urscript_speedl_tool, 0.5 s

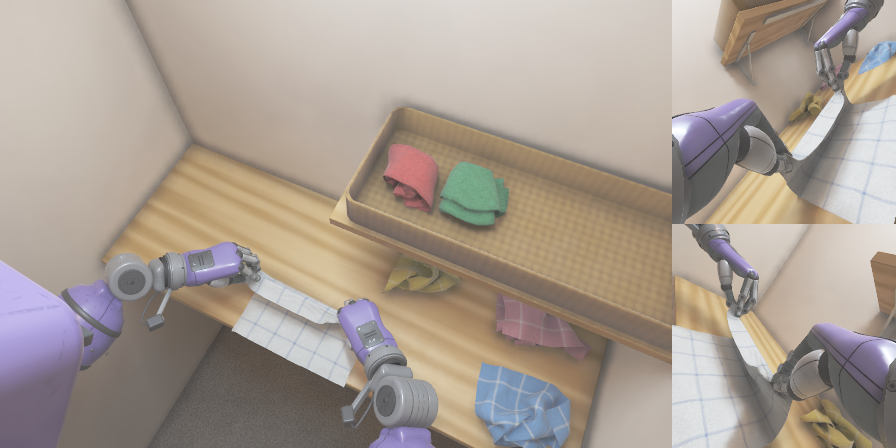R -22 865 287, -17 89 42, -34 -45 83, 0, tips 17 45 124, 22 54 127, 5 46 124, -12 47 122. L -203 866 375, 42 89 16, -84 45 -30, 0, tips 12 -41 125, 17 -52 126, 3 -50 126, -13 -47 122. Base. Camera 1748, -4 87 49, 100 5 0

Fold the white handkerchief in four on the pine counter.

speedl(in_tool([-0.058, 0.046, 0.029, -0.02, 0.00, 0.00]), a=5) # right
rq_move(254) # right
set_thumb([0.000, 0.000, 0.000]) # right
set_index([0.000, 0.000, 0.000]) # right
set_middle([0.000, 0.000, 0.000]) # right
set_ring([0.000, 0.000, 0.000]) # right
speedl(in_tool([-0.056, -0.045, 0.029, 0.02, 0.00, 0.00]), a=5) # left
rq_move(255) # left
set_thumb([0.000, 0.000, 0.000]) # left
set_index([0.000, 0.000, 0.000]) # left
set_middle([0.000, 0.000, 0.000]) # left
set_ring([0.000, 0.000, 0.000]) # left
set_base([0.000, 0.000, 0.000])
